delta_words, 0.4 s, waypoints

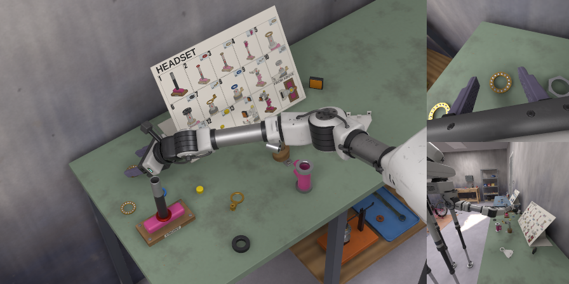R -340 1355 1141, -74 61 27, 34 0 94, 65. Base. Camera 1398, -7 75 66, 100 9 0

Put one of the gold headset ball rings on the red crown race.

R left 8 down 28 away 3 tipaway 0 B500500500
